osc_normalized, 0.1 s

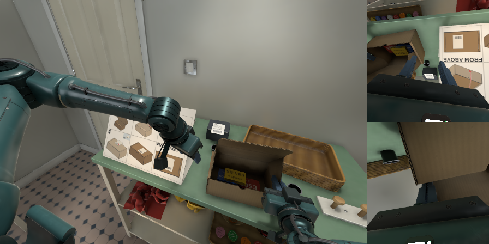R 511 -128 106, 98 10 -18, -10 100 0, 2. L 443 149 178, 44 -13 -89, 32 95 2, 55. Base. Camera 112 35 509, 79 33 -51, 38 -92 0

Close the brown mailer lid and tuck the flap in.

[0.000, 0.000, 0.000, 0.000, 0.000, 0.000, 1.00, 0.048, 0.002, 0.097, 0.027, 0.026, -0.221, -0.01, 0.000, 0.000, 0.000]
